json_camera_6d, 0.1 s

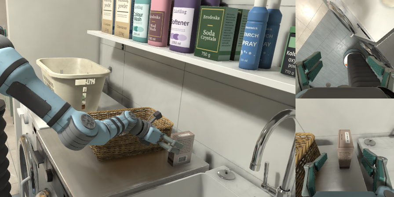R 93 173 1076, 73 40 55, 46 31 -83, 96. L -721 -85 1314, -8 95 30, 97 14 -18, 120. Camera 580, 8 -95 -30
{"right": {"position": [0.093, 0.173, 1.076], "rotation": [0.505, -0.862, -0.046, 0.455, 0.311, -0.834], "gripper": 0.096}, "left": {"position": [-0.721, -0.085, 1.314], "rotation": [0.215, -0.275, 0.937, 0.973, 0.142, -0.181], "gripper": 0.120}}

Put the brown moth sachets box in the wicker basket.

{"right": {"position": [0.100, 0.200, 1.086], "rotation": [0.478, -0.876, -0.055, 0.464, 0.306, -0.831], "gripper": 0.096}, "left": {"position": [-0.720, -0.084, 1.314], "rotation": [0.214, -0.274, 0.937, 0.973, 0.142, -0.181], "gripper": 0.120}}
